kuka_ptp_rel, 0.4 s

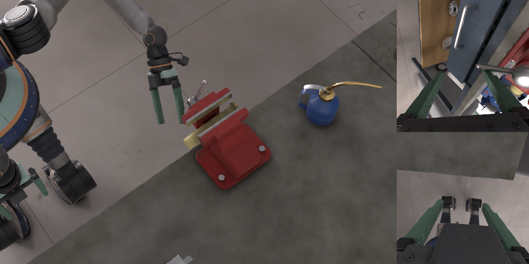R joints 115 9 -90 82 -66 97 -106, 410 8 999, 0 0 -100, 0 -100 0, 80. L joints 113 129 -131 115 114 -35 -112, 332 441 774, 74 -34 -59, 68 37 63, 80. Torso joints 236. Camera 1016 77 2232, -37 25 -90, 60 80 -3

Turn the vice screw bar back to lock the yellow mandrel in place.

R: PTP_REL {A1 0.05, A2 0.19, A3 0.05, A4 0.25, A5 0.03, A6 -0.03, A7 0.07}
L: PTP_REL {A1 4.79, A2 -2.93, A3 5.53, A4 -15.94, A5 8.24, A6 -13.67, A7 -8.72}
